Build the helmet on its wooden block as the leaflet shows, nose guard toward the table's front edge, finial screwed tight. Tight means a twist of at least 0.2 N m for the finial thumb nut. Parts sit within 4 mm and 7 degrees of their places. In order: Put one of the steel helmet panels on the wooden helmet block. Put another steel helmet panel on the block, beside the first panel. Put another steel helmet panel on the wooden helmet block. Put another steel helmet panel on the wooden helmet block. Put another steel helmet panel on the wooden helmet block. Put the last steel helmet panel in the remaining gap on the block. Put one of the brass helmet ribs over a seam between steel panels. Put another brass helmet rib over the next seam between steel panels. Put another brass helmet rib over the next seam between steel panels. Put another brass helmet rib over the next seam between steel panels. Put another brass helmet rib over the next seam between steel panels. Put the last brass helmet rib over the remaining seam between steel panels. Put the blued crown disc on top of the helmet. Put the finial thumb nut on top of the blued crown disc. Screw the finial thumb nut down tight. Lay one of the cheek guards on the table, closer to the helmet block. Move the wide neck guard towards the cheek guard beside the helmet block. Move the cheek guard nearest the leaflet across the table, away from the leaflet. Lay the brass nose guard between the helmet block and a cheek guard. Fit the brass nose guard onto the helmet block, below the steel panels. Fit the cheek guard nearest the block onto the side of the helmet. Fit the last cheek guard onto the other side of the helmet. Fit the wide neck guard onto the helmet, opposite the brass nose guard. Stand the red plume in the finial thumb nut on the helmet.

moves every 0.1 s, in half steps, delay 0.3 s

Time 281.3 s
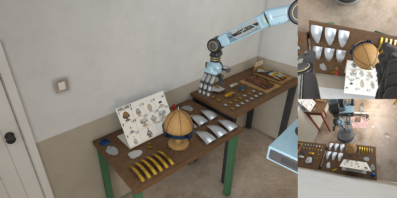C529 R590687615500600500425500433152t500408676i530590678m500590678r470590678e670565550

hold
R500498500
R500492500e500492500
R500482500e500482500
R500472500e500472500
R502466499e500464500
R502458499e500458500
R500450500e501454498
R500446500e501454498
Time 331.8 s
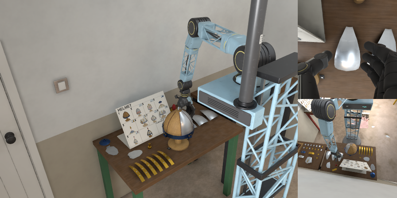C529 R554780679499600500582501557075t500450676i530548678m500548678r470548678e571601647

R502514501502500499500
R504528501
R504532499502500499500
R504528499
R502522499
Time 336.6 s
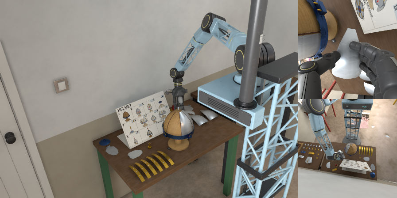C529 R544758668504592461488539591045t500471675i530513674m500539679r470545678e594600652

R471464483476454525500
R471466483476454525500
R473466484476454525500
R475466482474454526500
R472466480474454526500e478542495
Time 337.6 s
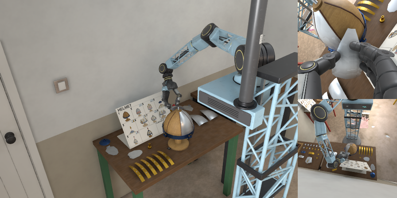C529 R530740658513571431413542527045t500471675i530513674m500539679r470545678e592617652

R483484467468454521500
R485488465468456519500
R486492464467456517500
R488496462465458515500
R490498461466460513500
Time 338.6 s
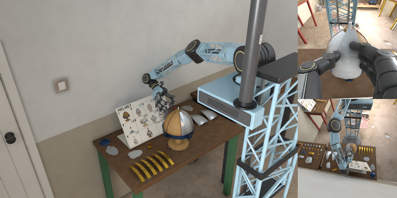C529 R523733642549539422416500446045t500471675i530513674m500539679r470545678e566638642

hold
hold
hold
R505504495
R507510488498500501500
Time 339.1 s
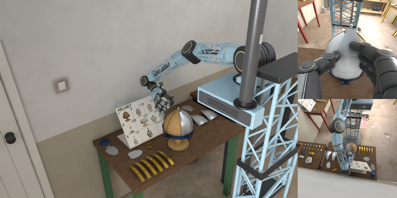C529 R523733640553537424419496442045t500471675i530513674m500539679r470545678e562638640

R507514488
R505516495500500500500
R501516498
R501516498
R501516498
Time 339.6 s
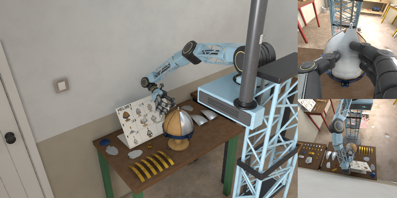C529 R524735638553536423419496442045t500471675i530513674m500539679r470545678e562638640

R502518499
R500514500
hold
hold
R500502500r500483497
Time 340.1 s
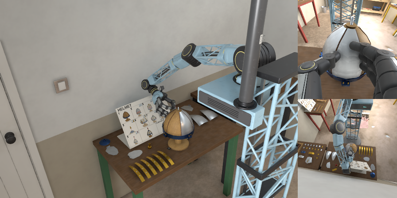C529 R524740638553536423419496442045t500471675i530513674m500539679r470545678e561642639

R500502500t500516494i500507502m500486497r500486498
Rt500498499i500520504m500496498r500493499
Rt500485501i500526504m500504499r500498500
Rt500483500i500524502m500505499r500499500
Rt500482501i500515501m500506500
Rt500491500m500503500r500499500
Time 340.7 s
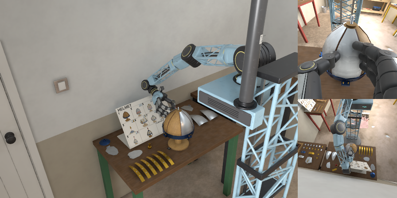C529 R524740638553536423419496442046t500469675i530524677m500539678r470544678e561643638

Rt500497500m500501500
R501498502t500501500r500498500
R493492512
R484484525502500499500r500497500
R479476537506506498500e472492489
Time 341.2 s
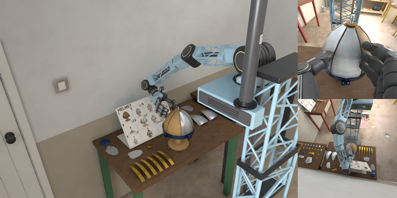C529 R524740638553536423419496442068t500453676i530543678m500544678r470545678e561643638

R484474541511512495500t500498500i500503500m500502500r500502500e471476493
R503488536520524489500t500496500i500505500m500505500r500506500e503460512
R522508527529536484500i500505500
R537518521530544482500m500503500
R539518521530546480500t500498500
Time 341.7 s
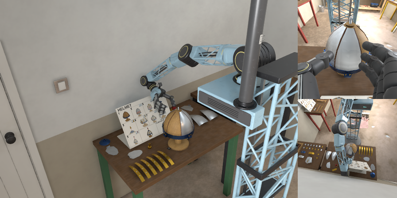C529 R521736646549539422415501447068t500453676i530544678m500545678r470544678e556641637

R537520521529546478500
R535522524527546478500
R538524527525548479500
R541526529524548479500
R539526531523548477500
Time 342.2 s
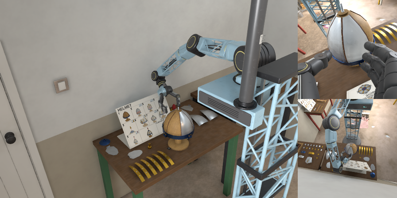C529 R529741651528553420405528485075t500450676i530548678m500548678r470549678e570629645

R538528534521548478500
R538530535521548476500
R538532535521548476500
R537532538521548476500e546478511
R537534538519548477500
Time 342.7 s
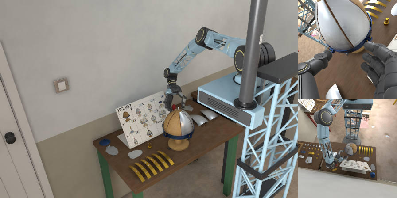C529 R538748659506565424416545531075t500450676i530548678m500548678r470549678e584620651

R537534538519550477500
R537532538519550477500
R536530536519548477500
R538530534519548477500
R537530532519548477500
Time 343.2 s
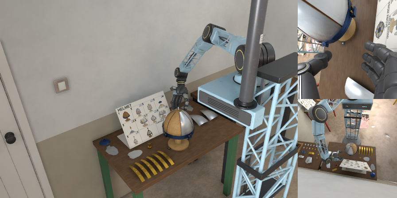C529 R547757669492577436450552569075t500450676i530548678m500548678r470549678e595616653

R538528534519550477500
R537528532519550478500
R537528532519550478500
R537528532519548478500
R539528531519548478500
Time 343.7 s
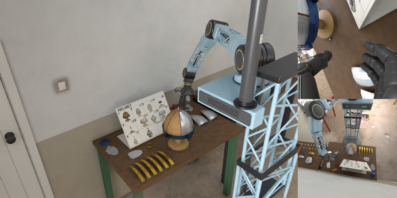C529 R557765678485588454496546589075t500450676i530548678m500548678r470549678e599609653

R539530531519550478500
R540528533521550478500
R539528531521550478500
R539528529522548480500
R536526528520546482500
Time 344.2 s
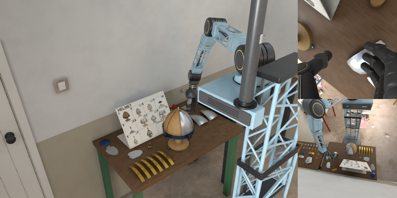C529 R567773687487596476543528586075t500450676i530548678m500548678r470549678e596605653

R533524524520544482500
R525518516517534485500
R515512511512522491500
R510504506507512496500
R504502501
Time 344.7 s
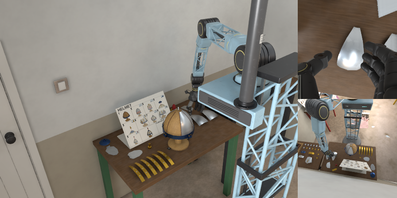C529 R577780695497600496578505563075t500450676i530548678m500548678r470549678e586604651

hold
hold
hold
R502514501
R504526501501498498500
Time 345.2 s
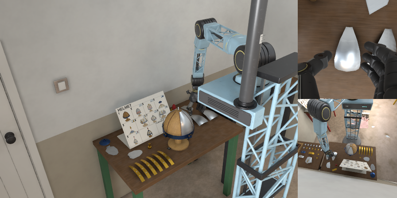C529 R579781696499600501582500557075t500450676i530548678m500548678r470549678e582605650

R504532501
R502526499
R502522499
R502520499
R500512500
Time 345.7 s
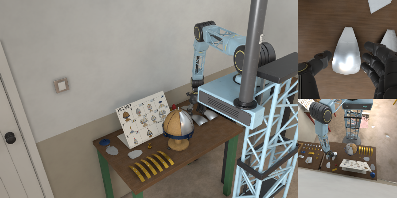C529 R579785696501600501582499558075t500450676i530548678m500548678r470549678e581609650

R498504501
hold
Rt500502500i500498500m500498500r500498500
Rt500505500i500495500m500495500r500495500
Rt500509500i500491500m500491500r500491500
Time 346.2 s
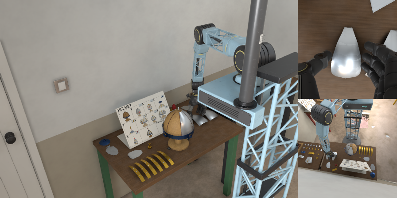C529 R579789696500600501582499558075t500450676i530548678m500548678r470549678e581613650

Rt500511500i500489500m500489500r500489500
Rt500512500i500488500m500488500r500488500
R500500500t500512500i500488500m500488500r500488500
Rt500512500i500488500m500488500r500500499
Rt500512500i500495500m500499500
Rt500506499i500495500m500501499
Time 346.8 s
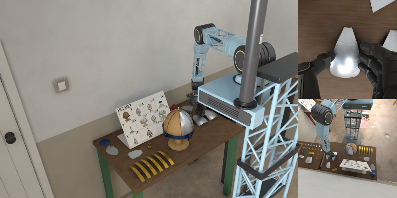C529 R579789696501600501582499558055t500459676i530537678m500537678r470540679e581613650

Rt500507499i500497500
Rt500507499r500499500
Rr500499500
Rm500499500
Rt500506500r500499500
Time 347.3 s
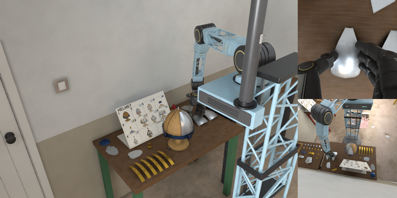C529 R579788696500600501582499558047t500465676i530526678m500536679r470543678e582613650

Rt500507498i500497499m500496499r500497499
Rt500517495i500491498m500490498r500491499
Rt500527489i500487495m500484496r500485497
Rt500528489i500488496m500483496r500483497
hold
hold
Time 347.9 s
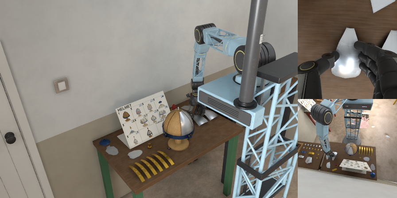C529 R579789696500600501582499558046t500468676i530522677m500538679r470544678e582613650

R500486500
R500472500
R495452497498494501500
R489444490494486502500
R477446483488472501500
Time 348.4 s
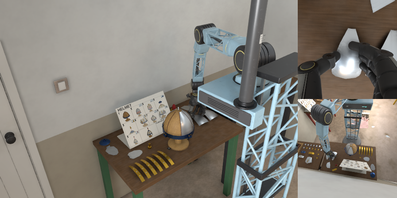C529 R579788696500600501582499558045t500471675i530511674m500539679r470545678e581612650

R467458476482458501500
R456464472478450504500
R454466473478448504500
R456462474479448506500e500490500
R454462473479446506500e504492501
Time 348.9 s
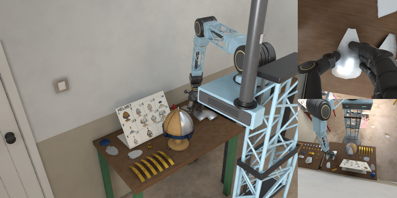C529 R575776693500600495570504571045t500471675i530510674m500539679r470545678e581601650

R454462475479448508500e502496501
R452462473477448508500
R452462473477448508500
R452462473478448510500
R454462473478450510500
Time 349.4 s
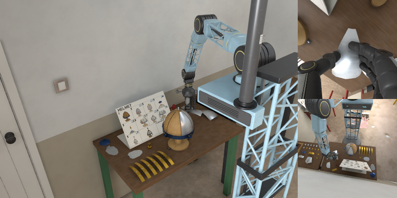C529 R563767686502597477530521593045t500471675i530510674m500539679r470545678e581598650

R453460471478450510500
R453462469478450510500
R453462469476450510500
R455462468476450510500
R455464470476450510500
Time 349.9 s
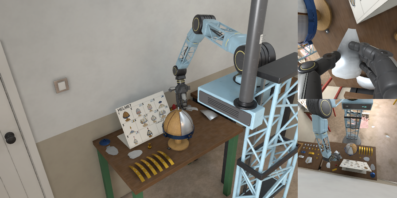C529 R552757678508592461484540590045t500471675i530510674m500540679r470545678e577598649

R455464468478450510500
R454466467476450510500
R454466467476450510500
R455468464476450510500
R453468463478450510500
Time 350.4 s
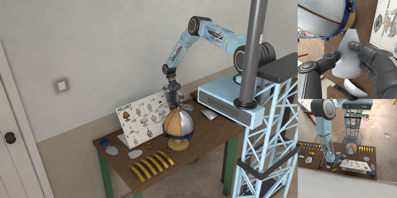C529 R540748670520584450443552564045t500472675i530510674m500540679r470546678e571600647

R454470460477450508500
R454474460477450508500
R456476460477450508500
R458476459477450508500
R458478457475450507500e457518476
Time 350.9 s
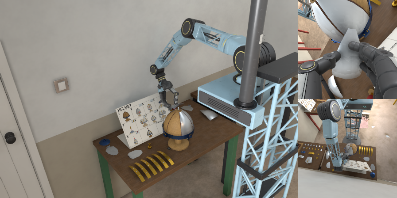C529 R528740661536576446418554521045t500472675i530510674m500540679r470546678e560603643

R459482455474450505500
R463486454474450503500
R466486451476450502500
R468488450476450502500
R475490451475450500500
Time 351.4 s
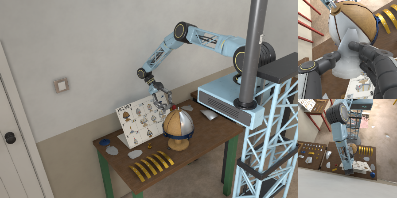C529 R518734650555568451416547472045t500472675i530510674m500540679r470546678e549606637

R479494452472452497500
R483496451472452495500
R487498450472452495500
R491500451473452493500
R496502452473452491500
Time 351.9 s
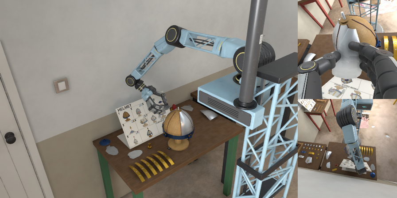C529 R511731638573559465438534429045t500472675i530510674m500540679r470546678e535609628

R500506452472452489500
R505506455472454489500e464516466
R508506459474456486500e471516468
R509506464476458486500
R509506471480468489500
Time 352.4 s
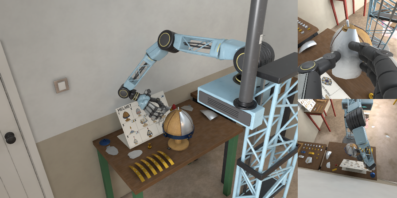C529 R509731627587547486476515404045t500472675i530510674m500540679r470546678e524613618

R507504480485478491500
R504502491493488496500
hold
hold
hold
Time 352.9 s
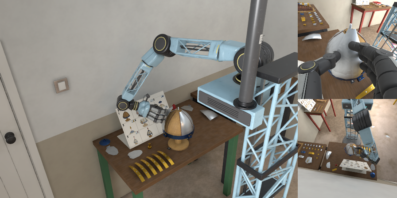C529 R511733619593537507509496400045t500472675i530510674m500540679r470546678e518616611

R502498499500500500500
hold
R502500499
R507504502
R514510505499502498500
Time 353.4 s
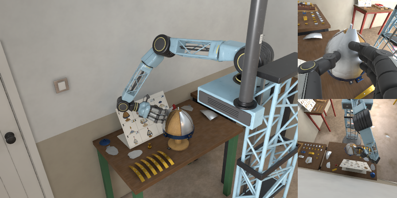C529 R511733618593536508511495401045t500472675i530510674m500540679r470546678e517616611

R514512505
R509514502
R504514499
R502516499501500502500
R502518501
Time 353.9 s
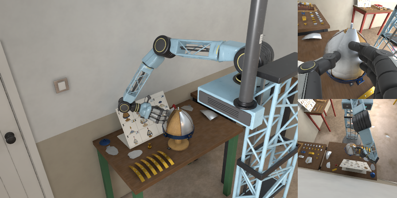C529 R513735619593536507510495401045t500472675i530510674m500540679r470546678e518617611

R502518501
R500514500
hold
R502502499
hold
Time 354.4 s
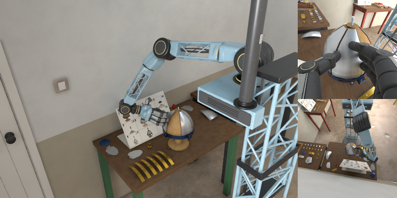C529 R514740619593537507510495401045t500472675i530510674m500540679r470546678e518621611

hold
Rt500521492i500503501m500483496r500483498
Rt500506497i500515503m500491497r500489498
Rt500489501i500525505m500500499r500496500
Rt500483501i500526504m500504499r500498500
R501502502500500500500t500481501i500521502m500505499
hold
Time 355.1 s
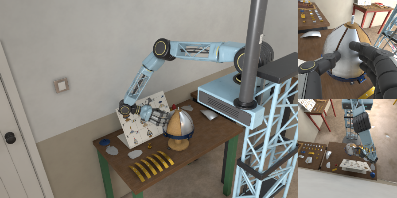C529 R514740619593537507510495401045t500472675i530514675m500540679r470545678e518621611

Rt500494500
Rt500499500r500498500
R494496500t500501500r500497500
R479490497
R465478501502504501500
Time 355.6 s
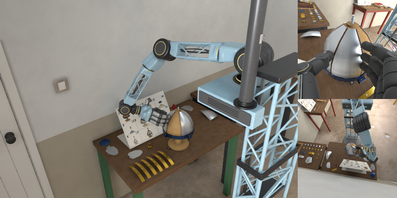C529 R514740619593537507510494401068t500453676i530542678m500544678r470545678e518621611

R456466507506510500500e485488481
R469466523513522503500t500497500i500505500m500503501r500504500e489484488
R493478537522536505500t500496500m500504501r500506500
R516490552527548507500i500505500m500504500
R526496559529550507500
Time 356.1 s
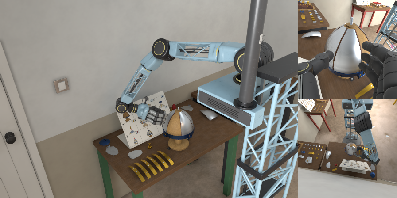C529 R508736619593537505506496400067t500453676i530543678m500544678r470543678e516620609

R528498559530550505500
R529502554530550505500
R531504556530550503500
R534504559530550503500
R538508558529550501500
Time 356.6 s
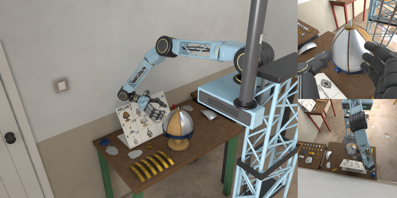C529 R510733631588543479469519407075t500450676i530548678m500548678r470548678e523619616

R539510556529550499500
R545516554528550497500
R547518552528550497500
R551520551528550497500e566492547
R552520548528552495500e567490544
